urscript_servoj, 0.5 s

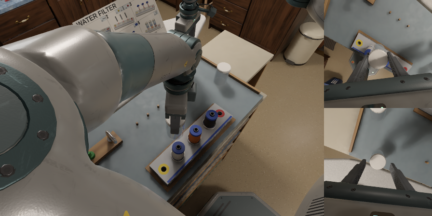R joints 101 31 -108 71 -77 82 -157, 738 -261 140, 0 0 -100, -24 97 0, 76. L joints 132 17 -127 116 -58 57 117, 500 59 218, 1 0 -100, 65 -76 1, 58. Torso joints 744. Base. Camera 303 285 738, 41 -37 -83, -70 -71 -3
servoj([1.7666, 0.5479, -1.8878, 1.2357, -1.3417, 1.4242, -2.7430]) # right
rq_move(103) # right
servoj([2.3045, 0.2957, -2.2082, 2.0206, -1.0197, 0.9987, 2.0341]) # left
rq_move(139) # left
set_torso([0.744])
set_base([0.000, 0.000, 0.0000])

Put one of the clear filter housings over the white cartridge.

servoj([1.7646, 0.5457, -1.8881, 1.2312, -1.3421, 1.4236, -2.7452]) # right
servoj([2.3786, 0.2639, -2.3515, 2.1758, -1.0375, 0.8136, 2.5014]) # left
rq_move(149) # left
set_base([0.000, 0.000, -0.0002])
